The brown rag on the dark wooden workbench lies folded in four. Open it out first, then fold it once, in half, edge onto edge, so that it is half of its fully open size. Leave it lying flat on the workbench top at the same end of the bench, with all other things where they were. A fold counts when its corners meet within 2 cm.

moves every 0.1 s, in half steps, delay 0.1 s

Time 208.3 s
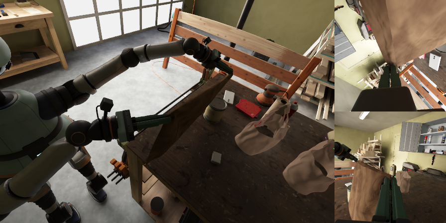C544 R517588332596497529529500404002e405622282 L591594418591541505459585534002e471595427

R540514458499508502500 L544514467485500482500
R522516478500504504500 L526514483489500487500
R507522492500502504500 L509522496500500500500
R494532503499498506500 L494532506509502512500
R479544516498494508500 L480544519514504520500
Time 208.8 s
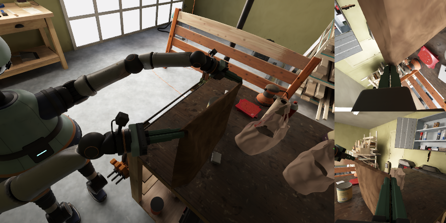C544 R523594326596501527527500404002e405621283 L597600414593537503464588531002e474598423

R467554525497492510500 L469554531516502521500
R456562537496494511500 L458560541515500518500
R450568543496496511500 L454564545511498513500e477534572
R445574549497498514500 L446570550508500509500
R441580552496500516500 L443574553505502507500
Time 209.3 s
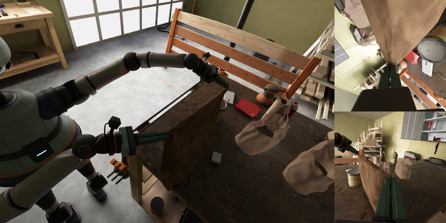C544 R511612336594512531531500405002e403632277 L586616423587549507452578540002e468606439

R436584556496498516500e492536491 L439578555504504509500
R431590560496494516500 L436582556503504511500
R431594562495490518500 L436584556503504511500
R431594562495486518500 L436586556504504509500
R431596560492486518500 L435590558503504511500e462628511
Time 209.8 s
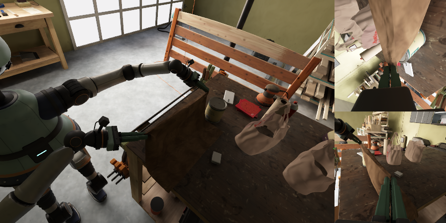C544 R492636352589527536537500407002e400643275 L569638437582556504448573544002e459638453

R431600560492486518500 L434592559503504511500e452608507
R431604564492484518500 L433594561503504511500
R430604564492484518500 L433596561503504511500
R427596564492482518500e496526511 L430592564503504511500
R425590568491480516500e498522515 L425586568503504511500
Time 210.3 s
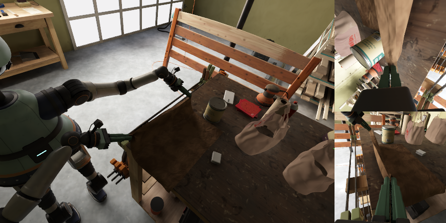C544 R473663368577544545550500414002e398653277 L551663453577564502443567547002e444663454

R429580565492476514500e499518513 L427578564502504508500
R433570561493472512500e500512509 L432572558502504508500
R441558552492470509500e498512508 L441558552
R451542541494474506500e496514507 L453542542502502505500
R470524524498484503500e498508503 L472522525
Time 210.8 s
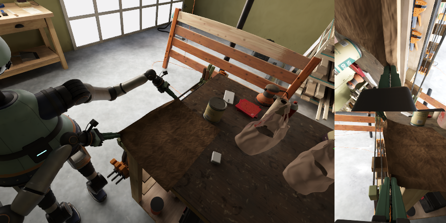C544 R455680382561555558569500428002e397658280 L533680467573568500441563550002e428674453

R491506508499494502500
hold
hold
hold
R501500498500498500500
hold
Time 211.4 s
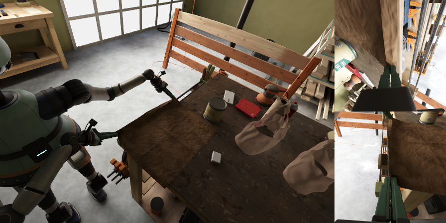C544 R454681384559555559571500430002e398657280 L532681468572569500440562550002e427674453

L500502500
hold
hold
hold
hold
R502468501505500496500 L502468501497500498500
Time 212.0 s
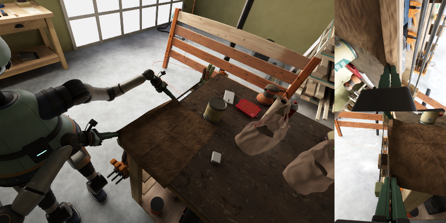C544 R454681383558555559572500430002e398657280 L532681468572569500440562550002e427674453

R503434502509500492500 L505434503494500494500
R504412505511500488500 L504410505493500492500
R505402507512500486500 L502404508492500491500
R503396511513498485500 L503402511492500491500
R504398509513498485500e512470500 L503408511492500491500
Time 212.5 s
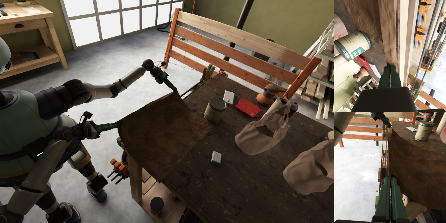C544 R455658385563542565572500430002e399653280 L533659470577563496445570546002e434667456

R505408507514498487500 L503418511491500492500
R507420508512498491500 L506428510492502493500
R511436504509502492500 L510442506494502494500
R515452497507506492500 L513458501494502494500
R524472482503512495500 L520474489495502497500
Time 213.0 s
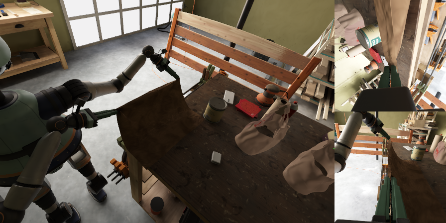C544 R458639386567530568571500429002e402648281 L535641472581558490451576541002e441658458

R536488470501520498500 L529488477496504500500
R546506459500524500500 L538506466497504501500
R553524452498526503500 L543522460497504501500
R556540446496522507500 L547536458498504503500
R553548452496516507500e494502490 L544542458498504503500
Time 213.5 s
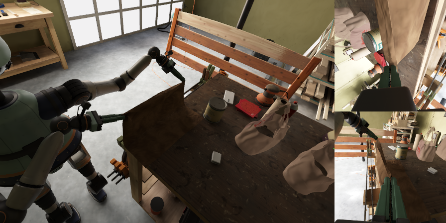C544 R470642376579532552555500417002e402650282 L545644463579559485451577541002e445655457

R534534469497508505500e496500491 L528528475499504502500
L509510492
L500500500500500500500
hold
hold
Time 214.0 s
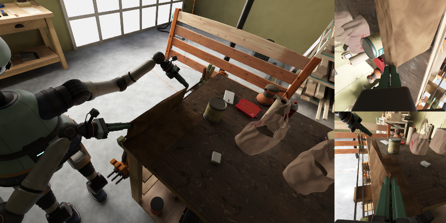C544 R475646372580535549552500415002e401650280 L549647460579560484451576541002e446655457

hold
hold
hold
hold
hold
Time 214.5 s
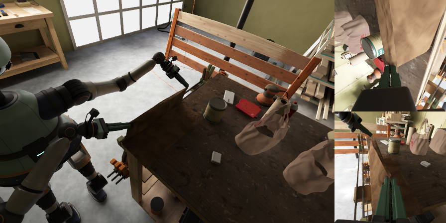C544 R475646372580535549552500415002e401650280 L549647460579560484450576541002e446655457

hold
hold
hold
hold
hold
R520530477497506505500 L526526474493500505500
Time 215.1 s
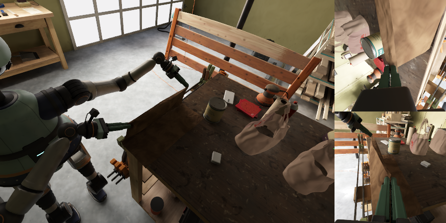C544 R475646372580535549552500415002e401650280 L549647460579560484450576541002e446655457

R543560453494512510500 L553554447485498510500
R554580441493514512500 L564572435484498512500
R551584442494514515500 L563578434486500513500
R547588446494512515500 L559584437489500512500
R544586451494512515500 L556586442491500511500e534454489
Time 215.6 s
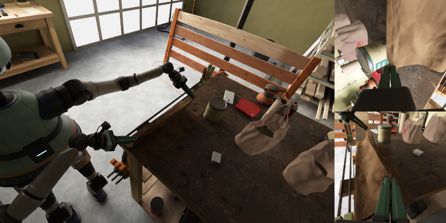C544 R486663360580545539543500410002e399654279 L563663446573565477443575532002e454650454

R536572461493510512500 L544574456492502509500
R525556473494506510500 L530556471495502509500
R517546478497504510500 L524546477497500505500e529488477
R514540483498504508500 L519538483498500503500e522502478
R510530490 L511532488498500503500
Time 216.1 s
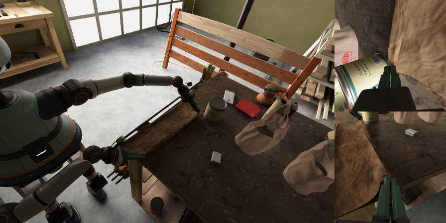C544 R494680351577555531537500407002e399655281 L573680437568569474438572529002e462643450

R505518496499502502500 L506520494501500503500
R501510498499502502500 L502510497
hold
hold
hold
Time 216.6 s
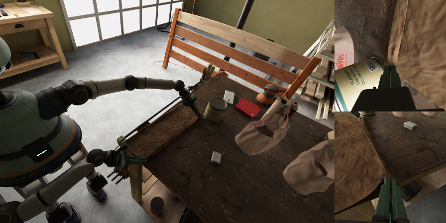C544 R495684350577557530536500407002e399656282 L574684435566570473437571529002e463644448

hold
R500498500500500500510 L503498499500500500510
R500500500500500500518 L505496498500500500512
L504494498
R497498498 L503492499
R485480494e496488482 L495488504
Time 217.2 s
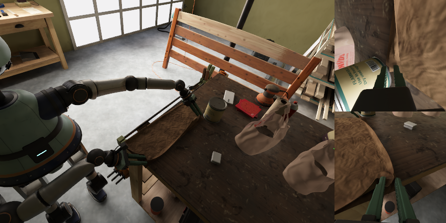C544 R495684350577557530536500407020e399656282 L575683435566570473437572529014e464644447

R471460490e494478469 L487486506
R456440493e492476466 L479484509
R450432495 L480486511
R467454497 L488490509
hold
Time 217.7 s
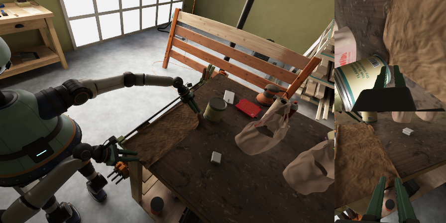C544 R485671348577557530536500407020e397651274 L571679437567570473437572529014e460641452

R500500500
hold
L498500499
hold
hold
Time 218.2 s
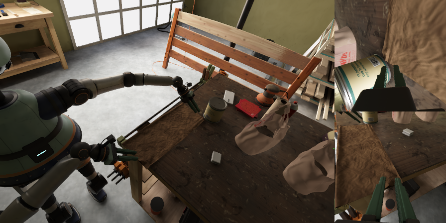C544 R485671348577557530536500407020e397651274 L571679437566570473437571530014e460641452

hold
hold
R488480498500500500515 L488474505500500500511
R474458492 L473450510e481518512
R467444488500500500524 L465436513500500500524
R466440487 L461430512
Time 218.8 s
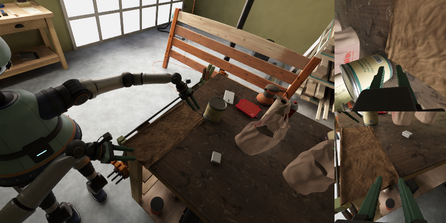C544 R481663347577557530536500407043e397648271 L566670439566570473437572529034e456644454

R466436487500500500522 L456424512500500500527
R466434487 L453422510
R466432487500500500521 L452422507500500500530
R466432487 L451424505
R474446490 L461440503
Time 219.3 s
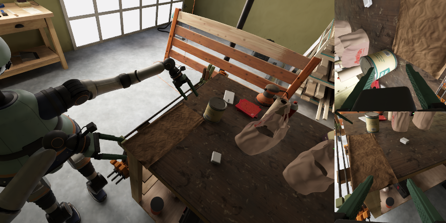C544 R472645343577557530536500407079e396639266 L553650441567570473437572529077e453647456

R487472495 L481470501
L497492498
hold
hold
hold
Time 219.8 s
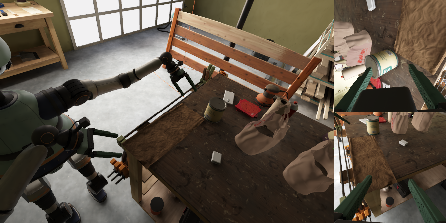C544 R470642342577557530536500407079e396637266 L551646441566570473437572529080e453647456

hold
hold
hold
hold
hold
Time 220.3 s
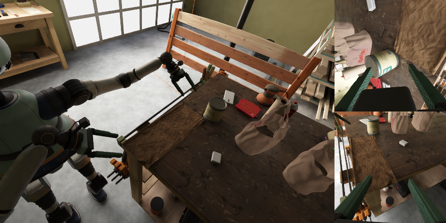C544 R470642342577557530536500407079e396637266 L551646441566570473437572529080e453646456

hold
hold
hold
hold
hold
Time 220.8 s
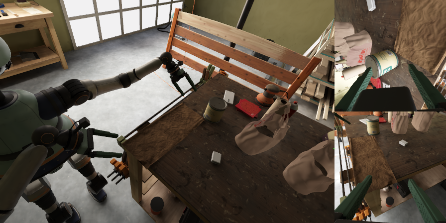C544 R470642342577557530536500407079e396637266 L551646441566570473437572529080e453646456

done
